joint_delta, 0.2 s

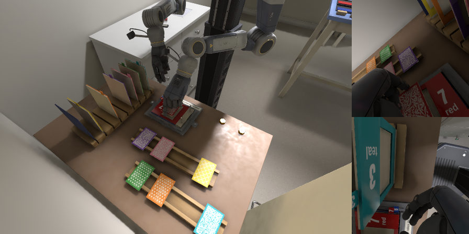R joints -17 -19 -5 113 14 -75 138, 325 -30 93, 43 78 -46, -20 -42 -89, 16, tips 15 31 124, 24 63 125, 6 62 125, -10 41 63, -21 38 58. L joints -15 -9 -15 101 -26 -63 41, 395 86 56, 1 1 -100, -99 -11 -1, 57, tips 15 2 124, 15 -97 126, 6 -43 69, -10 -41 61, -22 -40 55. Torso joints 752. Base. Camera 742 383 571, -48 -38 -79, -63 77 1

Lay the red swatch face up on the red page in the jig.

R470480559603499436385501t500500500i500500500m500500500r500500501l501500501 L498498496487495510514496t500497500i500502501m500500501r500501500l500501500 B500500500
